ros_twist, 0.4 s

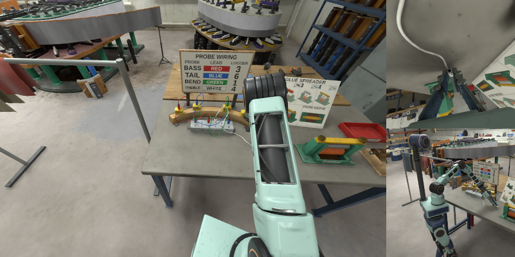R 653 -106 39, 29 -65 -71, 93 36 5, 15. Base. Camera -6 163 711, 62 24 -74, 35 -94 0

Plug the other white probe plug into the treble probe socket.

twist: {linear: {x: 0.017, y: 0.028, z: 0.138}, angular: {x: 0.60, y: -0.62, z: -0.14}}
gripper: {position: 0.000}
cmd_vel: {linear: {x: 0.000, y: 0.000}, angular: {z: 0.000}}
